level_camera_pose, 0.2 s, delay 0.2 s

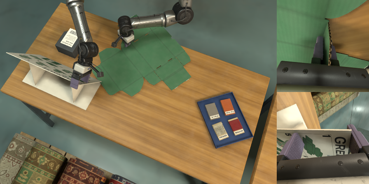R -303 1225 574, -33 72 -62, -30 -70 -65, 94. L -88 1422 925, 1 100 -5, -63 4 77, 5. Base. Camera 1449, -1 92 39, 100 1 0
R424806394467572438470430435094 L478856481501600495437504577005 B500500500

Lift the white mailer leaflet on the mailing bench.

R425812395466569437467428439094 L474858486502600497432503573000
